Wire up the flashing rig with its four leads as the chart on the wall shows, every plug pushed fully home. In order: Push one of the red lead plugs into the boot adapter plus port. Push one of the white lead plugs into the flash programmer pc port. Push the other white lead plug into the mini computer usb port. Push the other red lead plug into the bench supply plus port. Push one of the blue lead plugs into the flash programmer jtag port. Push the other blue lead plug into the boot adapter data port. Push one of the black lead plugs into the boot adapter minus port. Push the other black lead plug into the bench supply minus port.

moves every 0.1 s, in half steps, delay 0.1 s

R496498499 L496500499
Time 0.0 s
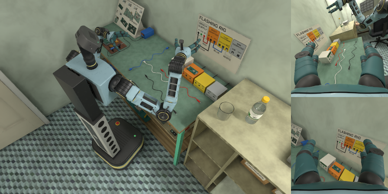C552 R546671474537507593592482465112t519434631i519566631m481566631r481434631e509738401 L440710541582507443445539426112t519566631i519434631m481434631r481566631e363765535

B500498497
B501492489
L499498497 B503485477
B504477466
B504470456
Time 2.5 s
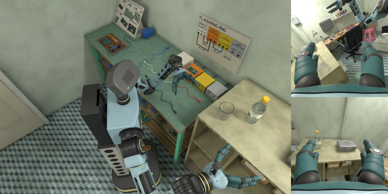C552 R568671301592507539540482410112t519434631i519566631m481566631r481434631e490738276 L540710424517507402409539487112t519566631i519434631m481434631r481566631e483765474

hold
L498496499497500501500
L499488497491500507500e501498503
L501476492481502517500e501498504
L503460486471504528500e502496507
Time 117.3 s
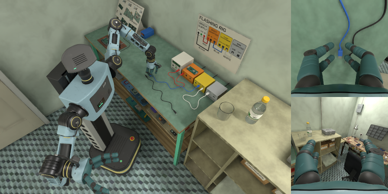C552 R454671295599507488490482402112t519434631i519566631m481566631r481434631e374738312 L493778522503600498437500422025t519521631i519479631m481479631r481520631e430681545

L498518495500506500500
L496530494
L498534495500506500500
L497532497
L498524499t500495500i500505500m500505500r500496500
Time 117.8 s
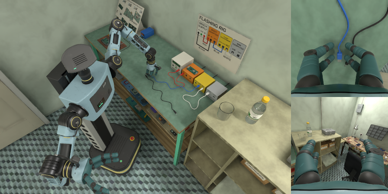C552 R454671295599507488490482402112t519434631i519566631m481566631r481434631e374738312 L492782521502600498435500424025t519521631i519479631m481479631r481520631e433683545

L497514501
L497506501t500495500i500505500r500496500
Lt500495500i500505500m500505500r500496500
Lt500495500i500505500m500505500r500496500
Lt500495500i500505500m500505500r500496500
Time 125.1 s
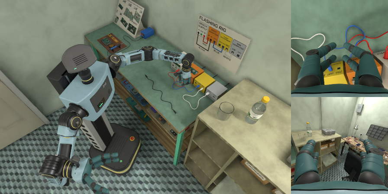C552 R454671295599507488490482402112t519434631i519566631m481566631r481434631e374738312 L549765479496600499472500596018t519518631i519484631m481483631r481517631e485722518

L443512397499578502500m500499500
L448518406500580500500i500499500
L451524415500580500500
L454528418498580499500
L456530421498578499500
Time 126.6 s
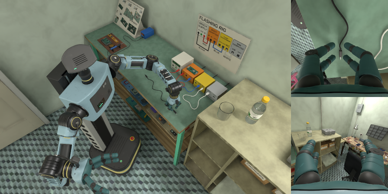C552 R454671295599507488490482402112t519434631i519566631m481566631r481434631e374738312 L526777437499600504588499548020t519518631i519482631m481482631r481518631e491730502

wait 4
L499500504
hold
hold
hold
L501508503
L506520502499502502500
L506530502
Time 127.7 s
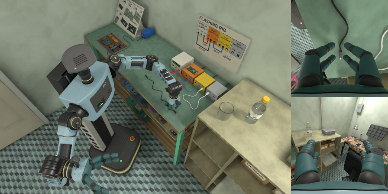C552 R454671295599507488490482402112t519434631i519566631m481566631r481434631e374738312 L526778437499600504588499548020t519518631i519482631m481482631r481518631e491730502

L506534502
L504532501
L502524501500500500500t500494500i500506500m500505500r500495500
hold
L499506502t500494500i500506500m500505500r500495500
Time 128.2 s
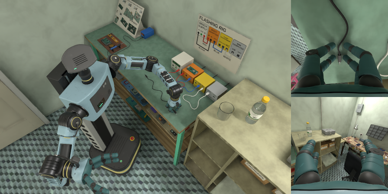C552 R454671295599507488490482402112t519434631i519566631m481566631r481434631e374738312 L528784437498600504588500547015t519515631i519484631m481484631r481516631e490732501

Lt500494500i500506500m500505500r500495500
Lt500494500i500506500m500505500r500495500
Lt500494500i500506500m500505500r500494500
Lt500494500i500506500m500500499r500498500
Lt500494500i500506500m500499500
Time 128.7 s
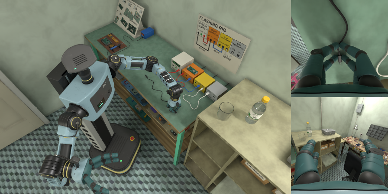C552 R454671295599507488490482402112t519434631i519566631m481566631r481434631e374738312 L528784437498600503588500547000t519507632i519492632m481489632r481513632e490732501

L497498501t500494499i500507499
L497488503t500493496i500510495m500508497r500490496
L498476506500498500500t500485491i500523487m500521490r500477489
L502462518500488500500t500478486i500533478m500531482r500468481
L506456536500474500500t500476485i500535475m500533479r500466478e500476523
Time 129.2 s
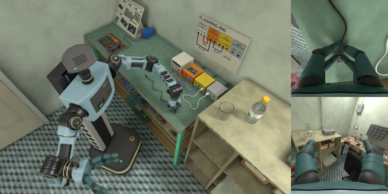C552 R454671295599507488490482402112t519434631i519566631m481566631r481434631e374738312 L528782437498600504588500548000t519504631i519493632m481489631r481510631e490732501

L514454562501456503500r500467479
L521456586501438503500t500478487
L526458600501428503500
L528458607501422503500
L527460609501420503500
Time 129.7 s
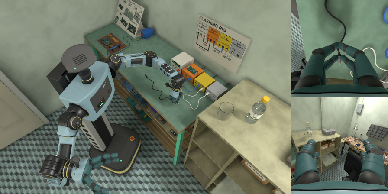C552 R454671295599507488490482402112t519434631i519566631m481566631r481434631e374738312 L531774451496600503565501576000t519503631i519493632m481490631r481509631e489727510

L527460611503420503500
L527464611503420503500
L527468611503420503500
L527478611501420503500
L526488613501420503500
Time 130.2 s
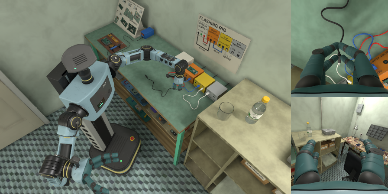C552 R454671295599507488490482402112t519434631i519566631m481566631r481434631e374738312 L537766473493600501515500599000t519503631i519493632m481490631r481509631e483722521

L528500614502422501500
L527510609502424501500
L528520597502430501500
L525528579499438502500
L524534557500448500500
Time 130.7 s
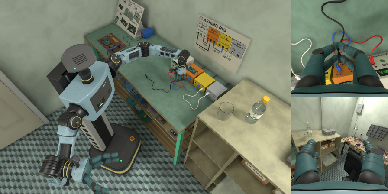C552 R454671295599507488490482402112t519434631i519566631m481566631r481434631e374738312 L543768494492600497463500593000t519503631i519493632m481490631r481509631e478720528

L522536540500458500500
L517532525502470501500
L514524515500480500500
hold
L503506503501494498500
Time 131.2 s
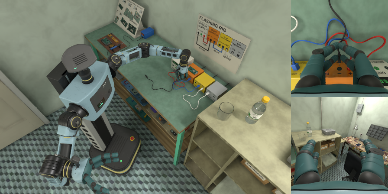C552 R454671295599507488490482402112t519434631i519566631m481566631r481434631e374738312 L547774501492599494441500581000t519503631i519493632m481490631r481509631e478721527

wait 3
L497498501
hold
L499498502
L501498503500502500500
L505498504
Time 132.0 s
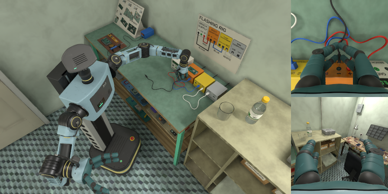C552 R454671295599507488490482402112t519434631i519566631m481566631r481434631e374738312 L548775501493600495439500580000t519503631i519493632m481490631r481509631e478721527

L506498506500504500500
L510498508
L509498510
L511498510
L513498511
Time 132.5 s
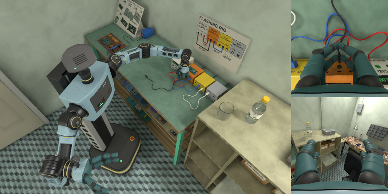C552 R454671295599507488490482402112t519434631i519566631m481566631r481434631e374738312 L549774503492600495441500581000t519503631i519493632m481490631r481509631e480722526

L514498514
L516498514
L518500515
L516502514
L514502514
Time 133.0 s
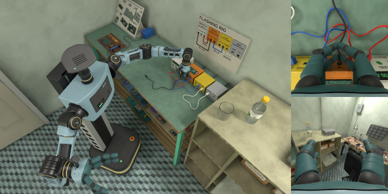C552 R454671295599507488490482402112t519434631i519566631m481566631r481434631e374738312 L552774504492600494441500581000t519503631i519493632m481490631r481509631e482722523

hold
hold
hold
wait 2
L501500504t500481489i500531479m500529483r500470482
L497500501t500494495i500516490m500516492r500484491
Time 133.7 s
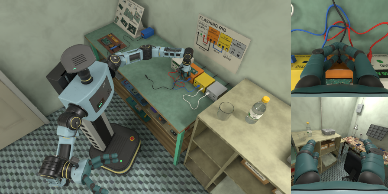C552 R454671294599507488490482402112t519434631i519566631m481566631r481434631e374738312 L553774505492600495441499581000t519503631i519493632m481490631r481510631e483722522

L496500501t500509499i500497497m500499498r500501498
L497498501t500514500i500489499m500493500r500508500
L498494499m500492500r500508500
L494488498t500507501m500493501r500507500
L487476493m500497500r500503500
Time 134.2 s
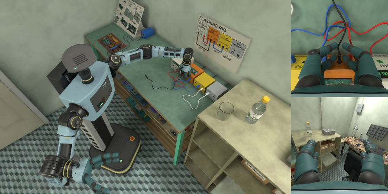C552 R454671295599507488490482402112t519434631i519566631m481566631r481434631e375738312 L553774505492600495441500581013t519515631i519486631m481485631r481516631e482722523

L480464491500498500500i500498500m500499500
L460458494501490498500t500501500e474478538
L435458498501478498500
L402468512501460498500
L375478524500444500500
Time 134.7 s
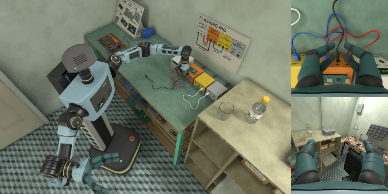C552 R454671295599507488490482402112t519434631i519566631m481566631r481434631e375738312 L548768504494600495437500578020t519518631i519482631m481482631r481519631e478719528

L355488532499434502500
L346494535499428502500
L346500535499424502500e365386552
L350506534499422502500e369392530
L362516532499420504500
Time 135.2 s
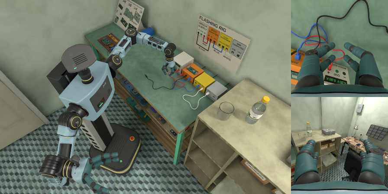C552 R454671295599507488490482402112t519434631i519566631m481566631r481434631e374738312 L522765510499600495410501544020t519518631i519482631m481482631r481519631e454700545

L373528530499420504500
L384536527499422504500
L391540527499422502500
L396540525501424503500
L403538523501428503500
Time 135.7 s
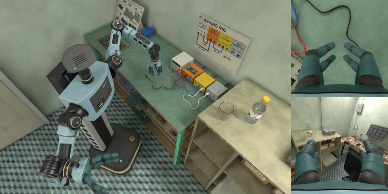C552 R454671295599507488490482402112t519434631i519566631m481566631r481434631e374738312 L497771516501600495400500491020t519518631i519482631m481482631r481519631e433684546

L421532519501442503500
L442522514500456500500
L465514509500474500500
L482506504
hold
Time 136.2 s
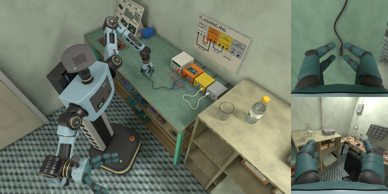C552 R454671295599507488490482402112t519434631i519566631m481566631r481434631e374738312 L482777519502600496411500454020t519518631i519482631m481482631r481519631e423677543

hold
hold
L499510497
L499520496
L500532494500502500500
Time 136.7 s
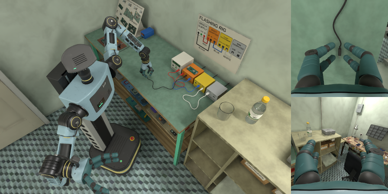C552 R454671295599507488490482402112t519434631i519566631m481566631r481434631e374738312 L481778519502600496412500453020t519518631i519482631m481482631r481519631e423677543

L499536496
L499532496
L498526499t500496500i500505500m500504500r500495500
hold
Lt500496500i500505500m500504500
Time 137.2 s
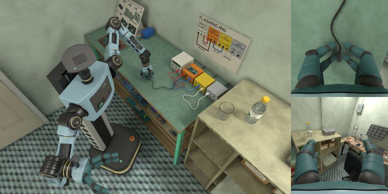C552 R454671295599507488490482402112t519434631i519566631m481566631r481434631e374738312 L481784518502600496412500453016t519516631i519484631m481483631r481517631e428679544

Lt500495500i500505500m500504500r500495500
Li500505500m500504500
Lt500495500i500505500m500504500r500495500
Lt500495500i500505500m500504500r500495500
Lt500495500i500505500m500499500r500499500
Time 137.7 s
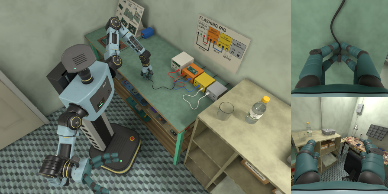C552 R454671295599507488490482402112t519434631i519566631m481566631r481434631e374738312 L481785518502600496412500453002t519509631i519491631m481488631r481512631e428679544

Lt500495500i500505500m500499500r500500499
L500500500t500495500i500506500
L500496500t500494500i500507500
L500486500t500494497i500509496m500507498r500493498
L502476501500504500500t500486492i500522487m500520491r500480491
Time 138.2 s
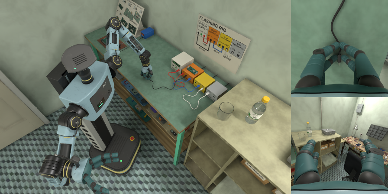C552 R454671295599507488490482402112t519434631i519566631m481566631r481434631e374738312 L481784518502600496412500453000t519506633i519493633m481487631r481512631e428679544

L513466505500514500500t500478487i500533478m500531483r500470483e483502500
L526462509500526500500t500477486i500535475m500533480r500468480
L545464516498544499500t500477486i500534475
L563468520497560501500
L575472522497572501500
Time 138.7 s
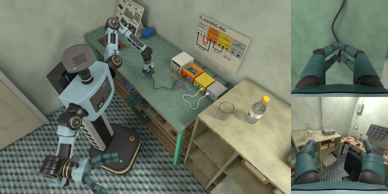C552 R454671295599507488490482402112t519434631i519566631m481566631r481434631e374738312 L486778520501600496405500469000t519504631i519495632m481490631r481510630e426679544

L581474522496578499500
L583480523496580499500
L582484525496580499500
L584490525498580499500
L584494525498580499500
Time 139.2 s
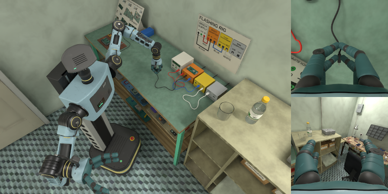C552 R454671295599507488490482402112t519434631i519566631m481566631r481434631e374738312 L503773524498600493402499522000t519504631i519495632m481490631r481510630e435687547

L582498525498578499500
L581502524498576499500
L572504525498568499500
L559508525500560500500
L543508523500544500500
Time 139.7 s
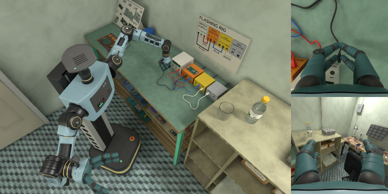C552 R454671295599507488490482402112t519434631i519566631m481566631r481434631e374738312 L519773529494600493426500568000t519504631i519495632m481490631r481510630e449697547

L528506518500530500500
L515504512501518498500
hold
hold
hold
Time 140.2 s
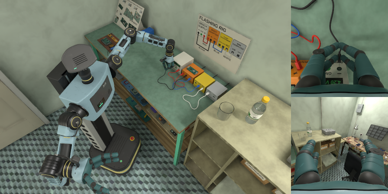C552 R454671295599507488490482402112t519434631i519566631m481566631r481434631e374738312 L524775532493600494440500580000t519504631i519495632m481490631r481510630e454702545

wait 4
L498498499
hold
hold
hold
L501500503503498497500
L504500506504496495500
L506500506505496493500
L507498509504496495500
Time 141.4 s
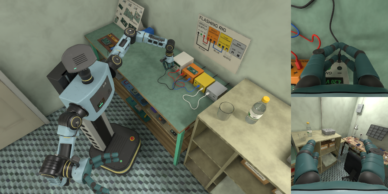C552 R454671295599507488490482402112t519434631i519566631m481566631r481434631e374738312 L525775532494600496439500580000t519504631i519495632m481490631r481510630e454702545

L509498510503498497500
L513498511
L515500512
L516500514
L516498514
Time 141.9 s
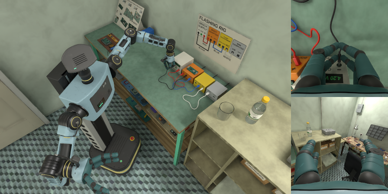C552 R454671295599507488490482402112t519434631i519566631m481566631r481434631e374738312 L527775534496600497438500579000t519504631i519495632m481490631r481510630e455703545

L516498514
L515500512
hold
L509500510
hold
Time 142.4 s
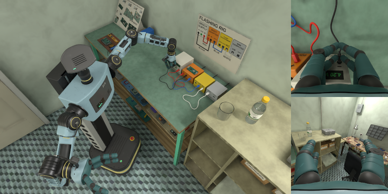C552 R454671295599507488490482402112t519434631i519566631m481566631r481434631e374738312 L529775536496600497438500579000t519504631i519495632m481490631r481510630e457705544

hold
L504500506
hold
L503500503t500481489i500531479m500529483r500471483
L498500499t500493495i500515490m500515492r500485492
L496500499t500508499i500495497m500499499r500501499
Lt500513500i500488499m500493500r500507500
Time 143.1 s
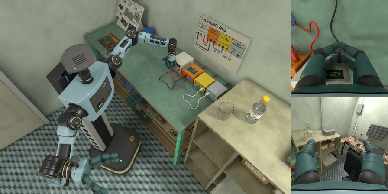C552 R454671295599507488490482402112t519434631i519566631m481566631r481434631e374738312 L529775536496600497438500579000t519505631i519495632m481490631r481510631e457705544

L496496499i500488500m500492500r500508501
L496492499m500493501r500507501
L491480495m500497500r500503500
L486468491
L482450479501500498500t500512500i500488500m500489500r500511500
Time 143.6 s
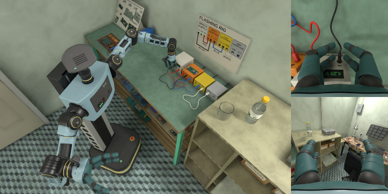C552 R454671295599507488490482402112t519434631i519566631m481566631r481434631e374738312 L529774536496600497438500579019t519517631i519483631m481482631r481518631e456704544

L482432462503500497500t500524500i500477500m500477500r500523500
L488416437507500492500t500533500i500467500m500467500r500533500
L499404413511500487500t500528500i500468500m500468500r500532500
L514400393515502480500t500519499
L528402378521502471500
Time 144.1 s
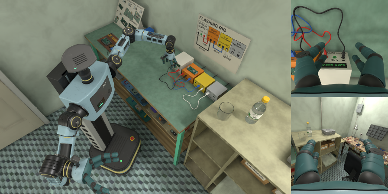C552 R454671295599507488490482402112t519434631i519566631m481566631r481434631e374738312 L527760527500600501438499579082t519550632i519452632m481452632r481548632e453700546

L539406372525502466500
L546408368528502461500
L550410369529502459500e607564436
L549414371529500459500
L543422384526500462500
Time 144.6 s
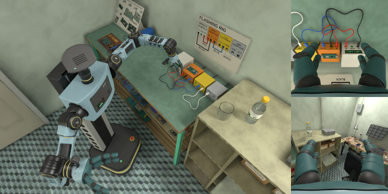C552 R454671295599507488490482402112t519434631i519566631m481566631r481434631e374738312 L535742502522596518439499580102t519559631i519441631m481441632r481559631e466709539

L532438408521500469500e580520422
L522456438514500479500e550500450
L509476467508502488500
hold
L501496496
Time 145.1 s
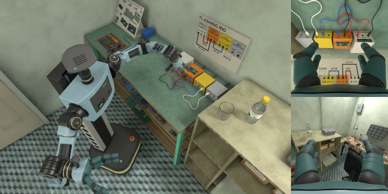C552 R454671295599507488490482402112t519434631i519566631m481566631r481434631e374738312 L542730486539587531439499579102t519559631i519441631m481441631r481559631e481713526

hold
L500500500
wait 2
L497500501
L497502501
hold
